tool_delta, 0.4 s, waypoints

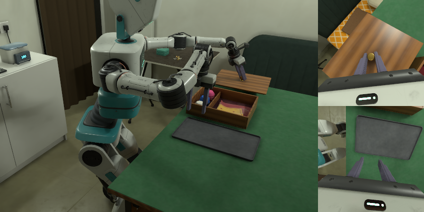R 181 588 1098, 0 100 0, 89 0 -46, 56. L 551 666 1682, 47 87 15, 30 0 -95, 27. Base. Camera 766, 1 47 88, 100 -3 0

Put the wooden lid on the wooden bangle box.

R500500500500500500500 L488532442500501500473 B500500500
